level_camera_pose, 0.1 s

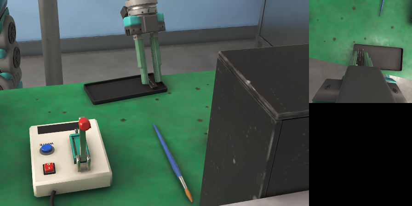R 11 468 880, 17 91 -39, -92 0 -40, 19. Camera 1269, 2 52 85, 100 -4 0
R503617470517591461408500460019

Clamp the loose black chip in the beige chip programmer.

R503617470517591462408500460000
